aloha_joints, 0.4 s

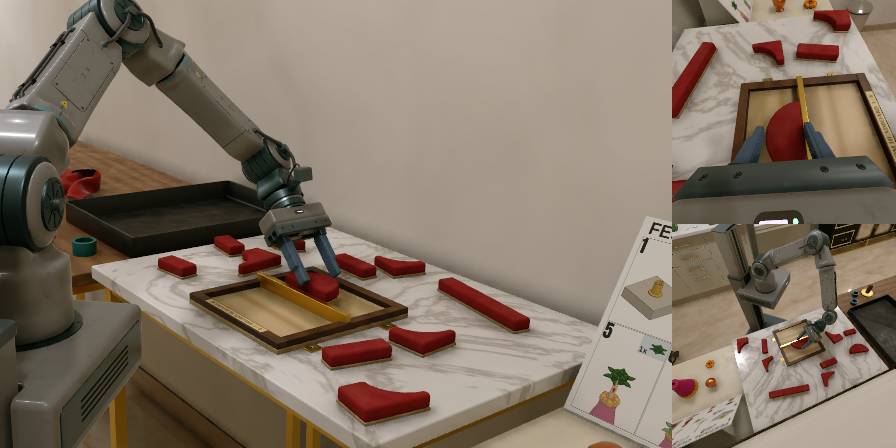R joints -1 56 -39 95 -13 52 -62, 447 -340 58, -49 -49 -72, -71 71 -1, 56. Torso joints 504. Base. Camera -892 -479 515, 96 8 -27, 9 -99 4
[-0.025, 0.973, -0.673, 1.667, -0.230, 0.900, -1.086, 0.51, 0.504, 0.000, 0.000, 0.000]

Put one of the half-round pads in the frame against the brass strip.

[-0.021, 0.989, -0.666, 1.664, -0.224, 0.894, -1.075, 0.60, 0.504, 0.000, 0.000, 0.000]
